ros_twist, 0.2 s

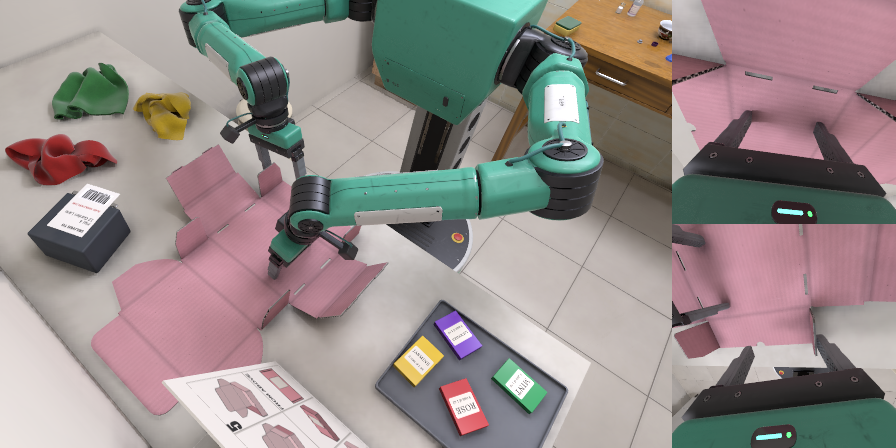R 556 -78 77, 1 21 -98, 0 -98 -21, 92. L 673 49 17, 0 -24 -97, 100 2 0, 92. Base. Camera 1008 375 737, -51 -34 -79, -63 78 6

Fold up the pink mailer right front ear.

right_twist: {linear: {x: 0.002, y: 0.115, z: -0.010}, angular: {x: 0.44, y: -0.01, z: 0.00}}
right_gripper: {position: 0.092}
left_twist: {linear: {x: 0.000, y: 0.000, z: 0.000}, angular: {x: 0.00, y: 0.00, z: 0.00}}
left_gripper: {position: 0.092}
cmd_vel: {linear: {x: 0.000, y: 0.000}, angular: {z: 0.00}}
